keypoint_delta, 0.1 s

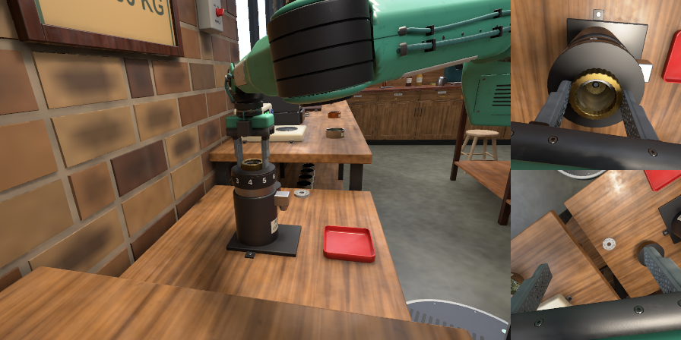R 295 -38 885, 0 100 0, -61 0 -79, 110. L -20 205 677, 0 100 0, 93 0 -36, 58. Camera 429, -2 32 95, 100 6 0

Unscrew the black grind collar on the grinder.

R500500500500500500500500500 L501499499490501506508500499
